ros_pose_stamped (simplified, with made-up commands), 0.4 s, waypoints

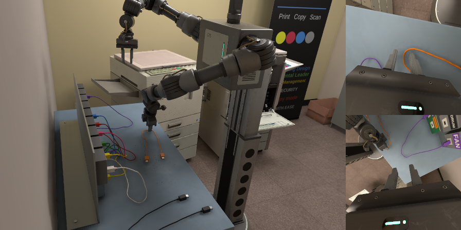R 481 -321 392, 3 8 -100, 94 -34 0, 32. L 381 -214 25, -9 -42 -90, 0 91 -42, 32. Base. Camera 828 1154 789, -36 -83 -43, -93 37 6
right_pose: {position: {x: 0.4809, y: -0.3209, z: 0.3922}, orientation: {x: -0.818, y: -0.574, z: -0.034, w: 0.025}}
right_gripper: {position: 0.0317}
left_pose: {position: {x: 0.3814, y: -0.2141, z: 0.0252}, orientation: {x: -0.010, y: -0.975, z: 0.216, w: 0.044}}
left_gripper: {position: 0.0324}
base: {forward: 0.0000, left: 0.0000, turn_left: 0.000}

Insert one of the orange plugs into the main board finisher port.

right_pose: {position: {x: 0.4810, y: -0.3161, z: 0.3886}, orientation: {x: -0.818, y: -0.574, z: -0.036, w: 0.026}}
left_pose: {position: {x: 0.3873, y: -0.1568, z: 0.1536}, orientation: {x: -0.002, y: -0.997, z: 0.068, w: 0.042}}
